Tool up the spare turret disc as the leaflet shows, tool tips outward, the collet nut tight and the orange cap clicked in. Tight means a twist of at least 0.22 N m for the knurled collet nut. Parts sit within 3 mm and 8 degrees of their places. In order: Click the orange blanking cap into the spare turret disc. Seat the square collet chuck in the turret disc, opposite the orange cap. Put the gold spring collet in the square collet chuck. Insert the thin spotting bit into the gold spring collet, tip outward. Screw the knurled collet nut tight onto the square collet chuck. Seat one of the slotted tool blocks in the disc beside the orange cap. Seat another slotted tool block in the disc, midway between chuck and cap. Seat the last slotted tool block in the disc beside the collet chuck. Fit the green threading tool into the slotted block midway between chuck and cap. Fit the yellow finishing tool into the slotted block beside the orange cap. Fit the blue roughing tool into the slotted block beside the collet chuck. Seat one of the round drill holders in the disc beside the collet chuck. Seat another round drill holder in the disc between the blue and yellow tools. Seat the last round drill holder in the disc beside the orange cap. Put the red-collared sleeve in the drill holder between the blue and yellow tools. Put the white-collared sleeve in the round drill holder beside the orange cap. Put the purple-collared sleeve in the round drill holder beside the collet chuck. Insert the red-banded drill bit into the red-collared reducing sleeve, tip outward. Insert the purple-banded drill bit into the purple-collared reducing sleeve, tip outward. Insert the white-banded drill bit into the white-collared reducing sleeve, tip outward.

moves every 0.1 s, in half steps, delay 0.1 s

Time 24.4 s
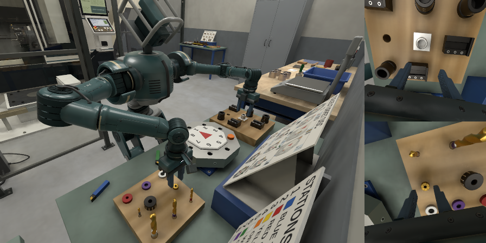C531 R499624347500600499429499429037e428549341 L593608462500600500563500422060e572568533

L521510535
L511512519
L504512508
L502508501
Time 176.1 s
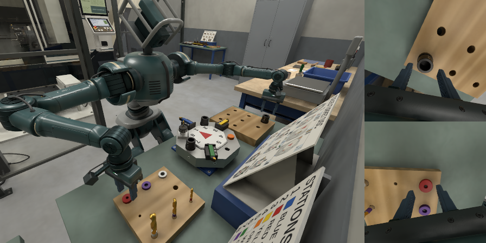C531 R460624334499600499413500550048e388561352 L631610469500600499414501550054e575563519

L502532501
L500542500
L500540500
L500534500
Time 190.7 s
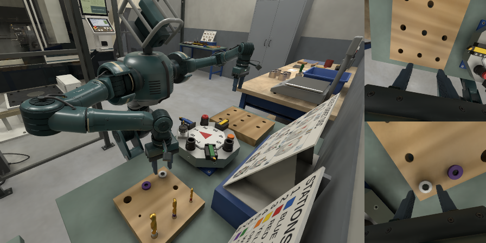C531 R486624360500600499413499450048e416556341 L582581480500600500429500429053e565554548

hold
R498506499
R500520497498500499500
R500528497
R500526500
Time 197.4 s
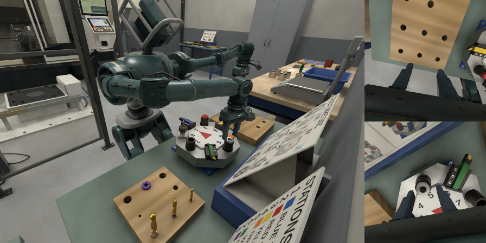C531 R552601388500600499413499450048e483545363 L582581480500600500429500429053e565554548

R413496456
R398518449e403500438
R393528448
R395532449
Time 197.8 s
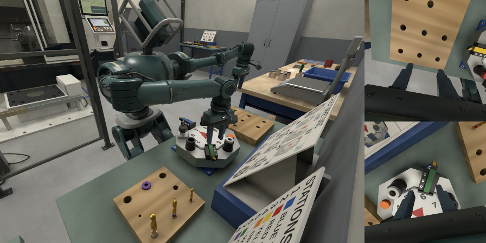C531 R533601378501600498413500450048e467543352 L582581480500600500429499429053e565554548

R396534448
R395536449
R395534449
R396534448502500501500e386520489
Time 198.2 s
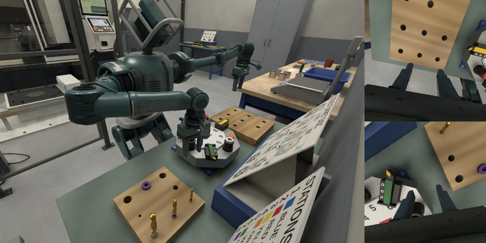C531 R511608366501600499413500450048e444548342 L582581480500600500429499429053e565554548

R396534448
R398532449
R398532449500500503500
R408530455
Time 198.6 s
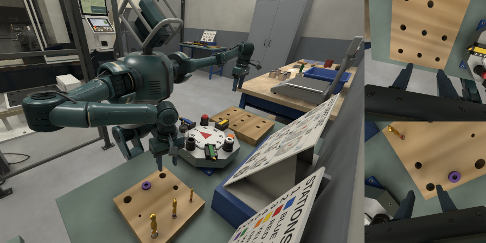C531 R489615355501600499413500450048e418553341 L582581480500600500429499429053e565554548

R426528464
R449524474
R470520483
R483516492
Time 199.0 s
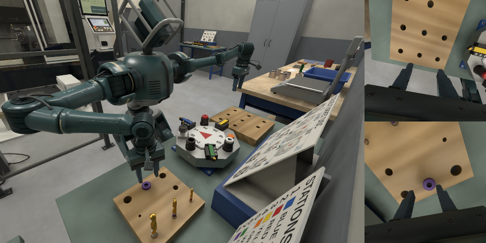C531 R474621347500600499413499450048e401558345 L582581480500600500429500429053e565554548

R493512497
R498508499
hold
hold
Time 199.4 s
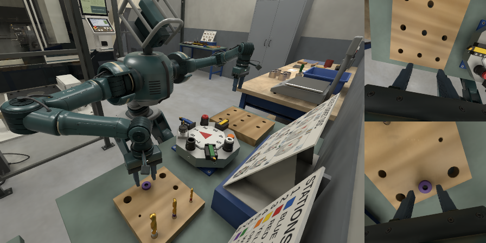C531 R473624347499600499413499450048e399559346 L582581480500600500429500429053e565554548

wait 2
R500514500
R500526500
R500528500
R500522500498500499500
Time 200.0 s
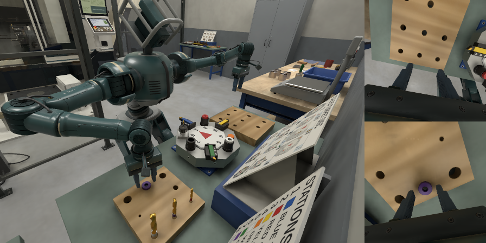C531 R473626347499600499413499450048e400560346 L582581480500600500429500429053e565554548

R499516502
R499510502
R500504500
hold
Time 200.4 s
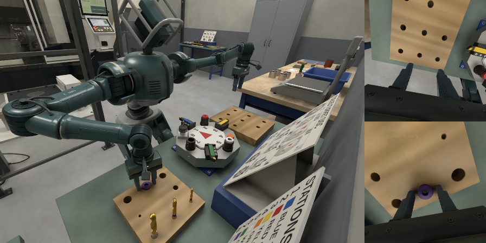C531 R473630347500600498413499450048e400560346 L582581480500600500429500429053e565554548

hold
R500500500500500500460
R500500500500500500460
R500500500500500500460
R500500500500500500463
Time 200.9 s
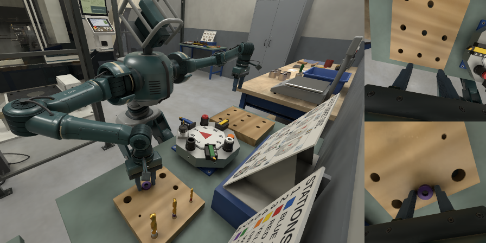C531 R473630347500600498413499450037e400560346 L582581480500600500429500429053e565554548

hold
hold
R500496500
R500480500
R500458500
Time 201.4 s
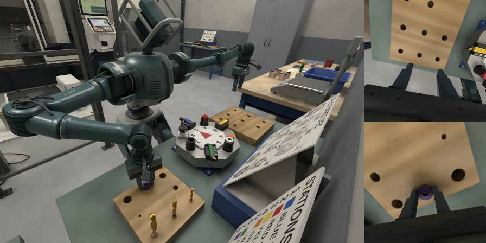C531 R473629347500600499413499450033e400560346 L582581480500600500429500429053e565554548

R504440501
R509430505
R528422520e527472491
R550420537
